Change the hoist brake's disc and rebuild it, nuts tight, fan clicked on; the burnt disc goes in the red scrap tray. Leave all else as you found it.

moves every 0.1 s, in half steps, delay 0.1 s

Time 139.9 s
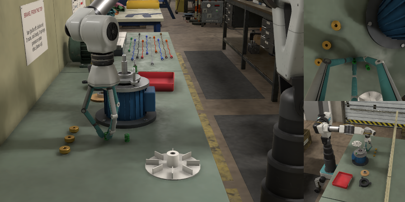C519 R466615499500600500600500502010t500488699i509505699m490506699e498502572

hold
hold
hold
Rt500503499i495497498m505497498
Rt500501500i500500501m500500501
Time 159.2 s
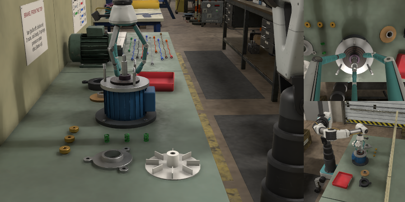C519 R477582546500600500548500587066t500460699i534520699m466520699e524492619

hold
hold
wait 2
R500496497t500503500i498499500m502499500
R498496499t500505500i496497500m504498500
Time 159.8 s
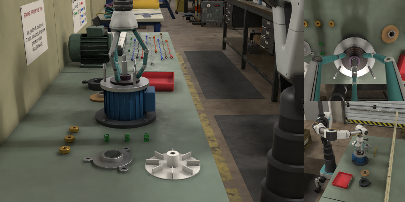C519 R477584546500600500548500588066t500461699i534520699m466520699e524492619

Rt500505500
Rt500505500i496497500m504497500
R501498498t500505500i495498500m504497500
Rt500505500i495498500
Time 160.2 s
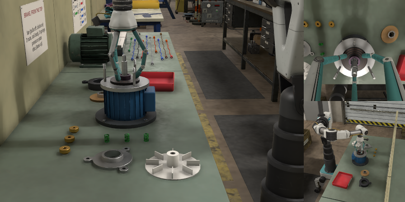C519 R477584546500600500548500587054t500467699i529516700m471517699e524492619

Rt500505500i495498500m504498500
Rt500505500i496497500m504498500
Rt500505500i496497500m504498500
R502494497t500505500i496497500m504498500
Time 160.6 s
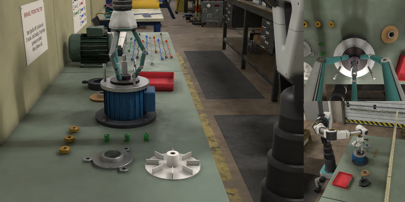C519 R476584546500600500548500587041t500474699i523513700m475514699e524492619

R502480497t500505500i496498500m504498500
R502460497t500501500i495498500m504498500
R502442497t500503499i495497499m504498499
R504432498t500511497i486491495m514492496
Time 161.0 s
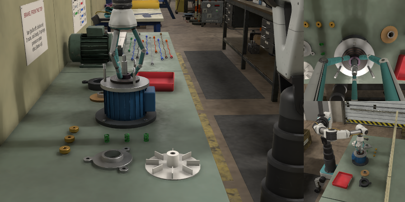C519 R476581546500600500548500587035t500477700i520512700m478513700e524491619

R503426500t500519493i477486490m523487491
R501424498t500521493i474485489m526485490
R502424497e513470499
R503426500t500519494m525484490
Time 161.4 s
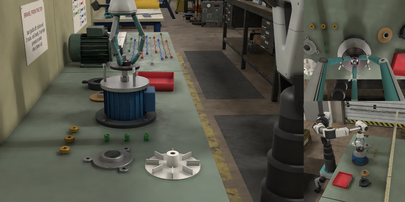C519 R476570546500600500548500588032t500480698i519511699m479513699e526487620

R507432507i474485489
R511440522
R520454555
R528470585
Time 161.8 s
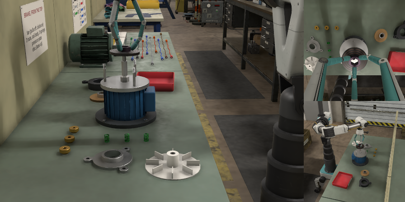C519 R477559548500600500548500587032t500479698i519511699m479512699e530483622

R538488614e583530580
R542504629e594542585
R545518634501500498500e601546583
R544526636
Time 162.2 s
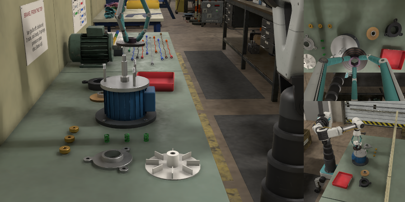C519 R482558566499600500548501587032t500479698i519511699m479512699e544489635

R544532633
R544536633
R543542630
R544548629m526485489
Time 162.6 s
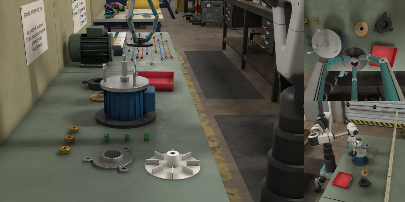C519 R489563588500600500548500587032t500479698i519511699m479512699e560499645

R543554627
R542560625
R542566622
R540574618
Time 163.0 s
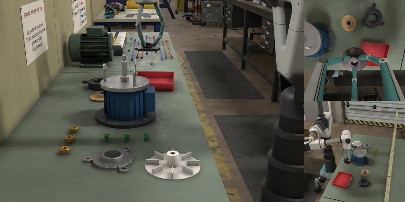C519 R495573609500600500548500587032t500479698i519511699m479513699e576510651

R537582611
R534592604
R528600585
R523604565
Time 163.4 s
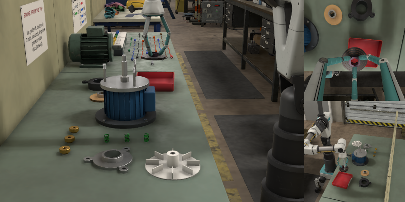C519 R501587628500600500549500587032t500479698i519511699m479513699e587518652

R516592540
R510572521
R505544506
hold
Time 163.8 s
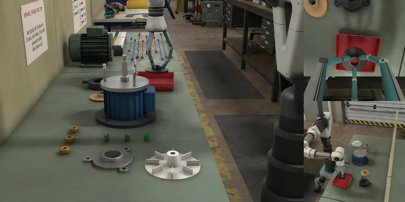C519 R503601635501600500548500587032t500479698i519511699m479513699e590519652

R501506498
hold
hold
hold
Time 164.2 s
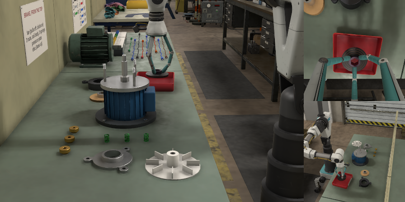C519 R503603635500600500548500587032t500479698i519511699m479513699e590519652

R502514497
R503530495
R505546496
R504548498t500518494i473486489
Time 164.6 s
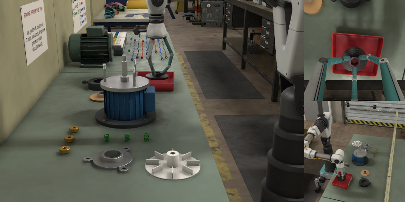C519 R503608635500600500548499587032t500479698i519511699m479513699e589519652

R504540498499500502500
R501528498
hold
hold
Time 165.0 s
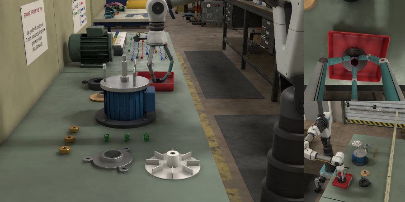C519 R503613635500600500549500587032t500479698i519511699m479512699e588519652

R502500497
hold
hold
Rt500514496i480489492m520489493
Rt500505499i493496498m507496498
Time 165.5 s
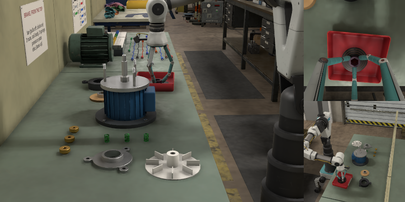C519 R503614635500600500548500587034t500478699i520512699m478513699e588519652

Rt500499500i501500500m499500500
Rt500499500i501501500m499500500
Rt500498500i501501500m499501500
R501496498t500498500i501501500m499501500
R501478498t500494500i506503500m495503500
R500460497t500493500i506504500m494503500
R496442492t500494500i505503500m496502500
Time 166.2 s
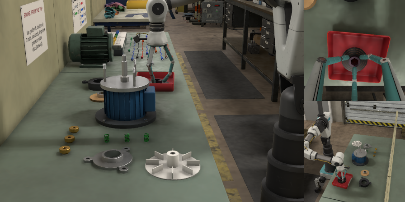C519 R503612635500600500549500587047t500471699i526515699m473516699e589519652

R484436484
R461440465500502500500
R435448447501504498500
R412460431501506498500t500499501m500500501
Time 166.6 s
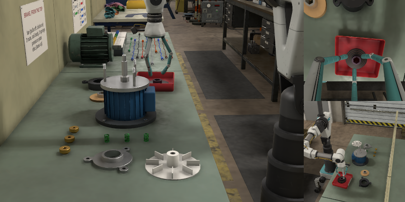C519 R498602631500600500549500587052t500468699i528516699m472516699e584517652

R398468419500506500500e377456480
R391478414500508500500e371454471
R391484412e368458462
R389490411500506500500e370464453
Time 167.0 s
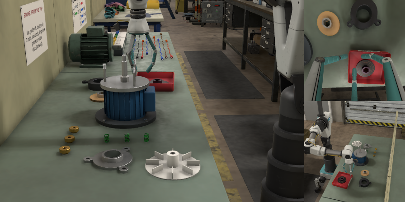C519 R481599618500600500552500585052t500467700i528516699m471517700e563510648

R389496411502506501500e372472445
R388504412500508503500e375478437
R391510414500508503500
R403520422
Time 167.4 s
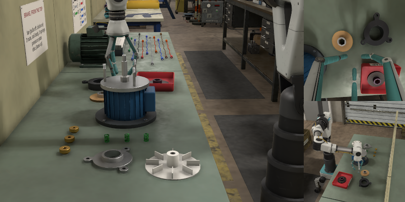C519 R463599604501600500556499583052t500467700i528516699m472517700e543505638

R419528434499504502500
R446536455499504502500
R471538472
R489528488
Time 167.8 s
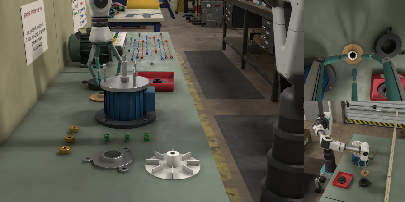C519 R452605595501600500558500582052t500467700i528516699m472517700e531507630

hold
hold
hold
hold
R502508497502502501500
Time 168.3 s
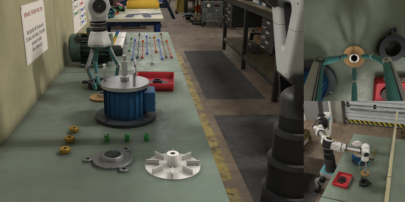C519 R451607595500600500558500582052t500467700i528516699m472517700e530508629

R502518497
R502528497
R502530497500502500500
R502528497
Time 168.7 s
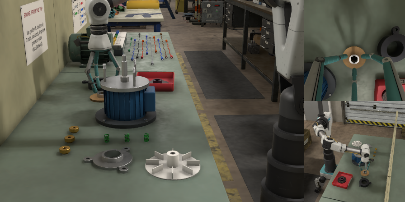C519 R451611595500600500559500581052t500467700i528516699m472517700e529509629

R502526497
hold
hold
hold
